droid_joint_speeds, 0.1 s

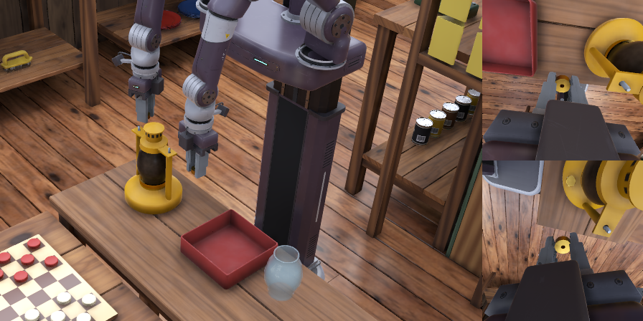R joints -14 26 41 97 1 15 -101, 387 -105 988, 0 0 -100, 91 41 0, 25. L joints -9 34 39 91 1 16 4, 415 132 960, 0 -1 -100, -7 -100 0, 23. Torso joints 867. Base. Camera 1351 1140 1983, -60 -55 -58, -71 70 8

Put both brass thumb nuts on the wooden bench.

[0.09, 0.28, 0.21, -0.07, 0.04, -0.47, 1.89, 1.00, -0.02, 0.68, 0.08, -0.47, -0.29, -0.27, -0.98, 1.00, 0.000, 0.000, 0.000, 0.00]
